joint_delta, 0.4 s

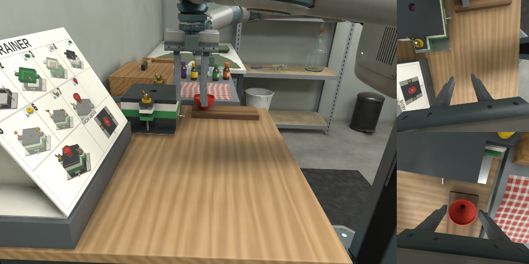R joints 83 50 -94 105 88 -84 56, 560 -261 61, -10 0 -100, -1 -100 0, 98. L joints 97 18 -96 95 96 -87 -13, 604 56 171, 1 0 -100, -100 -2 -1, 50. Torso joints 686. Base. Camera 583 792 406, 0 -91 -42, -100 -1 3

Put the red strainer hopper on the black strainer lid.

R492500499496497507496474 L500500500500500500500500 B500500500
